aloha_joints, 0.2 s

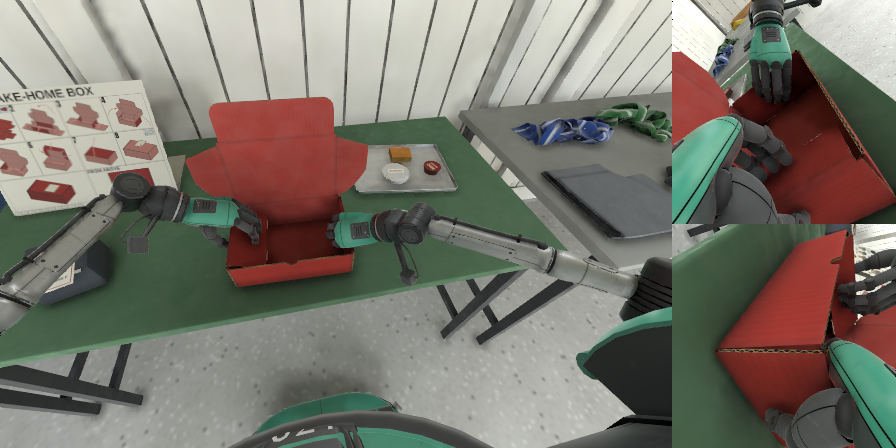R joints 37 54 -61 106 58 -28 -56, 491 -125 31, 60 -2 -80, 4 100 1, 4, tips 19 40 123, 20 58 124, 5 60 123, -13 59 121, -27 61 110. L joints 43 39 -44 81 98 -69 -72, 495 118 73, 2 -22 -97, -1 97 -22, 46, tips 15 -16 124, 21 -76 126, 4 -78 125, -13 -74 122, -28 -76 109. Torso joints 288. Base. Head -11 46. Camera 112 -15 559, 62 -14 -77, -20 -98 2
[0.752, 0.674, -0.767, 1.420, 1.703, -1.212, -1.253, 0.47, 0.015, -0.016, 0.124, 0.021, -0.076, 0.126, 0.004, -0.078, 0.125, -0.013, -0.074, 0.122, -0.028, -0.076, 0.109, 0.640, 0.946, -1.062, 1.854, 1.016, -0.496, -0.978, 0.04, 0.019, 0.040, 0.123, 0.020, 0.058, 0.124, 0.005, 0.060, 0.123, -0.013, 0.059, 0.121, -0.027, 0.061, 0.110, 0.288, 0.000, 0.000, 0.000, -0.199, 0.800]

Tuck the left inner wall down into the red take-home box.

[0.808, 0.645, -0.854, 1.431, 1.560, -1.215, -1.187, 0.33, 0.016, -0.026, 0.123, 0.021, -0.076, 0.126, 0.004, -0.077, 0.125, -0.013, -0.074, 0.122, -0.028, -0.076, 0.109, 0.637, 0.943, -1.065, 1.847, 1.020, -0.487, -0.982, 0.00, 0.025, 0.065, 0.111, 0.020, 0.046, 0.119, 0.005, 0.057, 0.122, -0.013, 0.056, 0.120, -0.027, 0.061, 0.110, 0.288, 0.000, 0.000, 0.000, -0.199, 0.800]
